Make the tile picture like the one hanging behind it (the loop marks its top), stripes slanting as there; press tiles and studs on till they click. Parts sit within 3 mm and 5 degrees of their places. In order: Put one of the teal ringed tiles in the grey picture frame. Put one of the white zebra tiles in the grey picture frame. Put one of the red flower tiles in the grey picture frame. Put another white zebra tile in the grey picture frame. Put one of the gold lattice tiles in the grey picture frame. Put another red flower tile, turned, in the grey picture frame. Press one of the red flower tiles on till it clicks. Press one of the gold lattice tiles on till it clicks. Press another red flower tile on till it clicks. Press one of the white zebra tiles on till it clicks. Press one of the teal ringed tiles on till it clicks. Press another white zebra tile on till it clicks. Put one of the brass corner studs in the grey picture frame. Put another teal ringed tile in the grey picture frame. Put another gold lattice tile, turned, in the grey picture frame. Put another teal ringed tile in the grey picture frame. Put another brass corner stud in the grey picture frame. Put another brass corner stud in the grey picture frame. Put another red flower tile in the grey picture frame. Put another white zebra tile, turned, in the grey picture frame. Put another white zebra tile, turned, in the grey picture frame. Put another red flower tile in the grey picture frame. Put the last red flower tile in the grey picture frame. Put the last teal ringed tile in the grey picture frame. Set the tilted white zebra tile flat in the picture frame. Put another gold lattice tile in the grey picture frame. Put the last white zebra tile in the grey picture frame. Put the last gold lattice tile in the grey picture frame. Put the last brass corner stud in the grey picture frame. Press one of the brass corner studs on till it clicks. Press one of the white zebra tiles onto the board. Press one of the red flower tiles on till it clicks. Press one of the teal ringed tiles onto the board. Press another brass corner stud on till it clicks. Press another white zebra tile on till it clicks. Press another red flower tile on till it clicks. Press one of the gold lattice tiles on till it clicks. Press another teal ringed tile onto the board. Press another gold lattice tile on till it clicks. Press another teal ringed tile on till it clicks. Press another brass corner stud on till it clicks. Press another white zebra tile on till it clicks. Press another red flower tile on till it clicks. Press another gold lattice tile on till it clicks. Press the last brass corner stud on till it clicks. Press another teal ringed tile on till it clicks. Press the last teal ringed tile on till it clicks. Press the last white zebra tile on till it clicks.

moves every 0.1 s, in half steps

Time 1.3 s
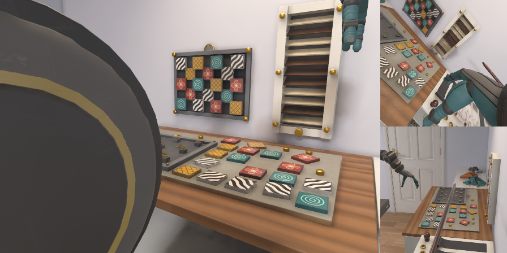C512 R555490341500600500554500584081t513490603i518589604m503590605e480443271

hold
R501506502
R501520502e500518500
R501538502e500536500
R502556499e500552500
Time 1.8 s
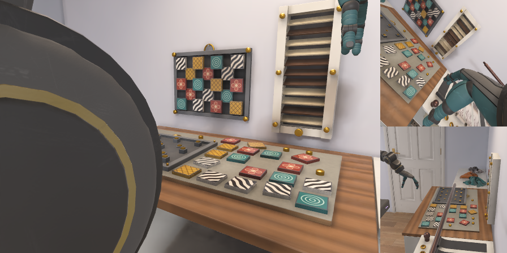C512 R555492341500600500554500584081t513490603i518589604m503590605e480444271

R502566499e500560500
R502568499e500562500
R503560501e500562500
R501542502e500554500
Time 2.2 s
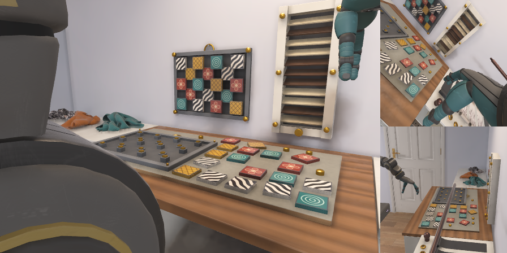C512 R555502341500600500554500584081t513490603i518589604m503590605e480453271

hold
R500510500
hold
hold
